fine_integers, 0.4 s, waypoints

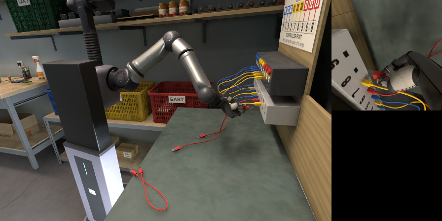R 193 -691 183, 70 -71 5, 8 1 -100, 1, tips 14 31 104, 14 50 106, 5 38 52, -9 37 47. Base. Camera -647 -759 521, 81 45 -39, 45 -89 -7
19298,-69089,18271,-6364,17160,-17581,85,1385,3094,10396,1396,5046,10554,535,3831,5195,-861,3664,4675,0,0,0

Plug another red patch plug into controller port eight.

20530,-70869,18248,-6352,17182,-17586,0,1385,3897,10193,1515,4010,10218,531,3791,5245,-860,3671,4676,19,-2,0
